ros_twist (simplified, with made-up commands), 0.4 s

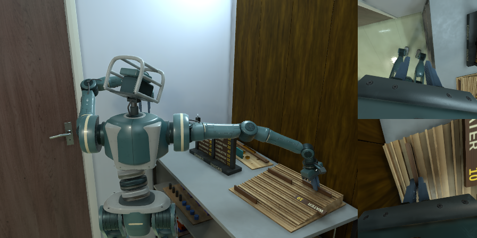R 25 -887 76, -1 -32 -95, -48 83 -28, 7. L 415 -11 369, 0 0 -100, 0 -100 0, 36. Base. Camera -1359 -180 918, 95 -2 -32, -2 -100 -1

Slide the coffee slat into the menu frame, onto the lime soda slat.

right_twist: {linear: {x: 0.000, y: 0.121, z: 0.101}, angular: {x: 0.33, y: 0.20, z: 0.03}}
right_gripper: {position: 0.000}
left_twist: {linear: {x: 0.000, y: 0.000, z: 0.000}, angular: {x: 0.00, y: 0.00, z: 0.00}}
left_gripper: {position: 0.036}
cmd_vel: {linear: {x: 0.000, y: 0.000}, angular: {z: 0.000}}
